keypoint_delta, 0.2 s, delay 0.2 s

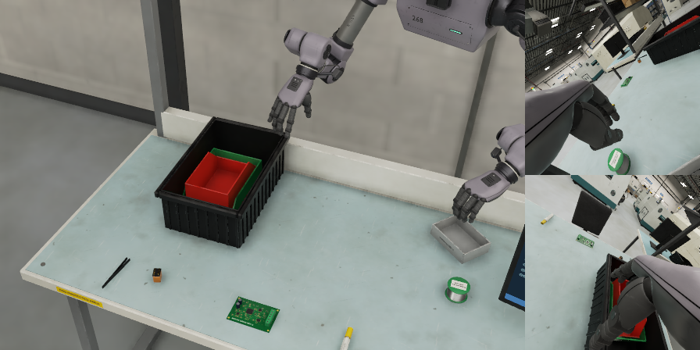R 98 1088 1548, 0 100 0, -64 0 -77, 96, tips 15 -12 123, 26 105 124, 5 106 125, -16 106 122, -40 102 103. L 529 1176 1264, -29 95 -14, 86 32 40, 14, tips 15 -32 124, 22 -61 126, 5 -61 125, -12 -61 122, -31 -62 109. Base. Camera 1370, 0 64 77, 100 0 0

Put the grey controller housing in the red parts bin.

R499500500500499499500499499 L499500500496498497503501501t500500500i500500500m500500500r500500500l500500500 B495500518
